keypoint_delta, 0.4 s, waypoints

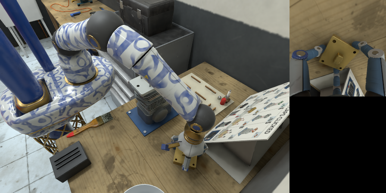R 131 602 243, 0 100 1, 31 0 95, 79, tips 0 -42 146, 47 22 147, -45 21 146. Base. Camera 622, -3 73 68, 100 4 0

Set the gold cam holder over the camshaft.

R500492500505500514496501486t500518495i460487488m540488488 B500500500
